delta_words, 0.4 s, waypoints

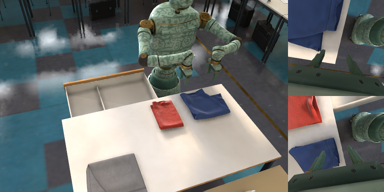R 333 1205 1397, 1 100 0, -31 0 95, 68. L 546 1210 1471, 0 100 1, -31 -1 95, 68. Base. Camera 2150, 3 70 71, 100 -4 0

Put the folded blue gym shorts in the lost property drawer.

R right 0 L right 0 B541502499
